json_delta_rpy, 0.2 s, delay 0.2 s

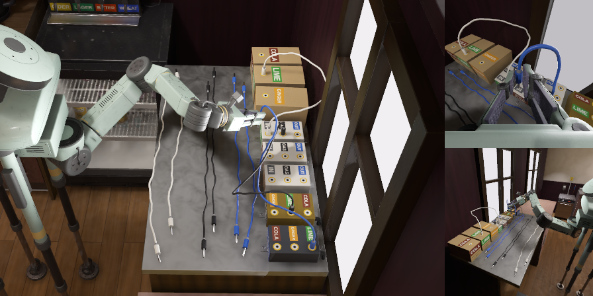R 832 55 242, 74 49 -46, 55 -83 -1, 14. Base. Camera 693 -1164 1433, 2 67 -74, 100 0 3

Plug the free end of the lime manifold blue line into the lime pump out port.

{"arm": {"position": {"x": 8.1, "y": -12.6, "z": -36.3}, "rotation": {"roll": 0.8, "pitch": -0.9, "yaw": 3.1}, "grip": 0.00}}
